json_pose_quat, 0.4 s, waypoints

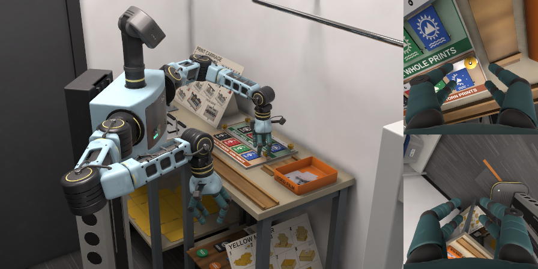R 364 -298 191, 17 0 -98, -98 0 -17, 30, tips 19 -23 131, 19 23 131, -19 23 131, -19 -23 131. L 404 394 48, 0 1 -100, 35 -94 -1, 60, tips 19 38 131, 19 -38 131, -19 -35 131, -19 35 131. Base. Camera 636 -1456 1018, -22 87 -44, 97 24 -2
{"right": {"position": [0.364, -0.298, 0.191], "rotation": [0.061, -0.706, 0.703, -0.062], "gripper": 0.030, "thumb": [0.019, -0.023, 0.131], "index": [0.019, 0.023, 0.131], "middle": [-0.019, 0.023, 0.131], "ring": [-0.019, -0.023, 0.131]}, "left": {"position": [0.404, 0.394, 0.048], "rotation": [0.003, -0.984, -0.176, -0.001], "gripper": 0.060, "thumb": [0.019, 0.038, 0.131], "index": [0.019, -0.038, 0.131], "middle": [-0.019, -0.035, 0.131], "ring": [-0.019, 0.035, 0.131]}, "base": [0.000, 0.000, 0.000]}

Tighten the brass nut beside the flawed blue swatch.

{"right": {"rotation": [0.061, -0.706, 0.703, -0.061], "index": [0.019, 0.024, 0.131]}, "left": {"position": [0.396, 0.341, 0.127], "rotation": [0.003, -0.984, -0.176, 0.000], "thumb": [0.019, 0.039, 0.131], "middle": [-0.019, -0.037, 0.131], "ring": [-0.019, 0.038, 0.131]}}
